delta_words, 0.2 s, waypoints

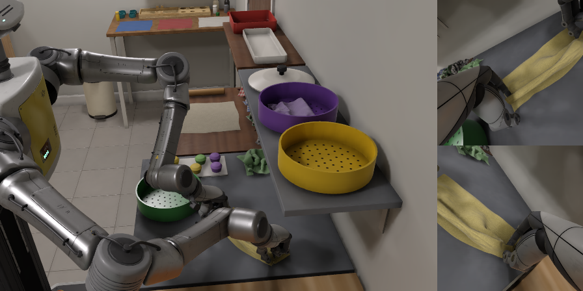R 122 903 832, 0 100 0, 73 0 68, 0, tips 17 41 131, 18 62 133, 7 47 75, -11 43 68. L -35 902 987, 1 100 0, -83 1 -56, 24, tips 14 -25 134, 16 -82 136, 7 -47 80, -11 -43 71. Base. Camera 919, -1 54 84, 100 3 0

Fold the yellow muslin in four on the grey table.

R up 5 away 1 open 3t498494502i499505502m500500501r500500501 L up 2 away 1 tipaway 0 open 2t500503500i501501500m500500500r500500500 B500500500
